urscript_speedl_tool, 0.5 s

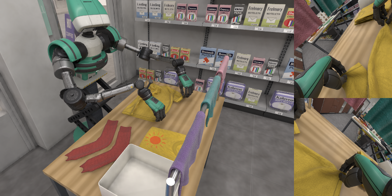R 54 637 776, 2 100 -1, 89 -2 -46, 2, tips 16 41 122, 21 57 125, 4 58 125, -12 54 122, -27 56 109. L 236 629 987, 1 100 -2, -49 2 87, 1, tips 16 -42 122, 21 -58 124, 4 -58 124, -13 -55 121, -28 -58 109. Base. Camera 666, -1 55 84, 100 2 0

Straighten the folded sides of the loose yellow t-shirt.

speedl(in_tool([-0.002, 0.003, -0.033, -0.09, 0.00, 0.00]), a=5) # right
rq_move(255) # right
set_thumb([0.000, 0.000, 0.000]) # right
set_index([0.000, 0.000, 0.000]) # right
set_middle([0.000, -0.002, 0.000]) # right
set_ring([0.000, 0.000, 0.000]) # right
set_little([0.000, -0.003, 0.000]) # right
speedl(in_tool([-0.008, 0.002, -0.068, 0.20, -0.02, -0.13]), a=5) # left
rq_move(254) # left
set_thumb([0.000, 0.000, 0.000]) # left
set_index([0.000, 0.000, 0.000]) # left
set_middle([0.000, 0.000, 0.000]) # left
set_ring([0.000, 0.000, 0.000]) # left
set_little([0.000, 0.000, 0.000]) # left
set_base([0.000, 0.000, 0.000])
